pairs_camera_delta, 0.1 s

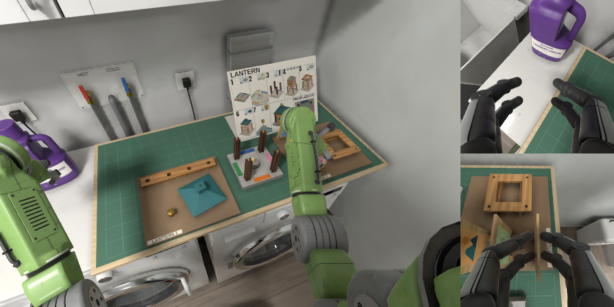R 323 13 798, 54 41 74, 36 68 -64, 10, tips 18 -15 144, 18 12 144, -18 13 144, -18 -11 144. L -537 87 603, -47 29 84, 58 -62 54, 50, tips 18 33 146, 18 -33 146, -18 -33 147, -18 33 146. Base. Camera 712, 0 -66 -75

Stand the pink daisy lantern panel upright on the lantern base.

R: position x=+0 y=+0 z=+0 grip=+13 thumb thumb_x=+0 thumb_y=-5 thumb_z=+3 index index_x=+0 index_y=+8 index_z=+3 middle middle_x=+0 middle_y=+7 middle_z=+3 ring ring_x=+0 ring_y=-8 ring_z=+3 | L: position x=+0 y=+0 z=+0 rotation rx=+0.0 ry=+0.0 rz=+0.0 grip=-1 thumb thumb_x=+1 thumb_y=+0 thumb_z=+0 index index_x=+0 index_y=+0 index_z=+0 middle middle_x=+0 middle_y=+0 middle_z=+0 ring ring_x=+0 ring_y=+0 ring_z=+0 | base forward=+0 left=+0 turn_left=+0.0
